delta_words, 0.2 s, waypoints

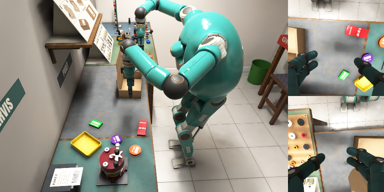R -21 636 1312, 0 100 0, 4 0 -100, 44, tips 0 -31 146, 12 30 146, -12 30 147. L -67 635 832, 0 100 1, 5 1 -100, 75, tips 0 46 146, 12 -46 147, -12 -46 147. Base. Camera 838, 0 63 77, 100 0 0

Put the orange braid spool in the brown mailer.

R right 0 open 1t500500500i500500500m500500500 L right 6 down 4 near 41 tipaway 1 open 2t500501500i500499500m500500500
